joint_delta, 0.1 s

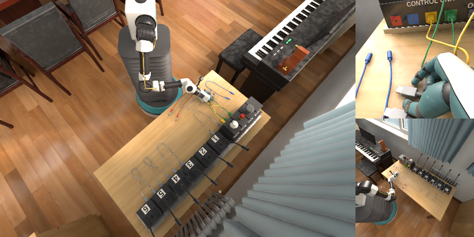R joints -13 30 105 -4 -38 100, 463 -392 13, 61 36 -71, 51 -86 0, 16, tips 16 25 124, 15 69 125, 7 44 74, -10 41 66, -22 39 59. Torso joints 325. Base. Camera 173 -1008 1199, 2 35 -94, 100 -5 0

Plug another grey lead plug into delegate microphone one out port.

R501498498498501499494t499504500i500496500m499500499r500500499l501500499 B500500500
